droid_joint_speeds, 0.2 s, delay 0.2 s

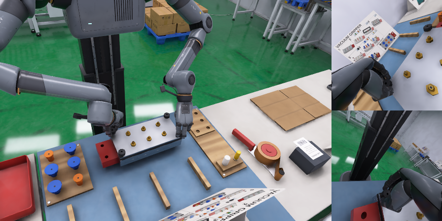R joints 44 54 -83 116 90 -58 -79, 305 -81 102, 0 -1 -100, -75 66 0, 19, tips 17 28 123, 25 63 124, 6 64 124, -13 42 57. L joints -2 55 -50 118 3 -44 48, 422 173 103, 0 1 -100, -93 36 0, 19, tips 17 -28 123, 25 -64 124, 6 -65 125, -13 -42 57. Torso joints 859. Base. Camera 937 -230 821, -62 39 -68, 46 88 9

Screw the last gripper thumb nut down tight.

[-0.46, 0.20, 0.09, 0.25, -1.08, 0.51, 1.43, 0.95, 0.000, 0.000, 0.000, 0.000, 0.000, 0.000, 0.000, 0.000, 0.000, 0.000, 0.000, 0.000, 1.21, 0.38, -1.07, -0.06, 1.57, 0.57, -1.56, 0.96, 0.000, 0.000, 0.000, 0.000, 0.000, 0.000, 0.000, 0.000, 0.000, 0.000, 0.000, 0.000, 0.001, 0.000, 0.000, 0.00]
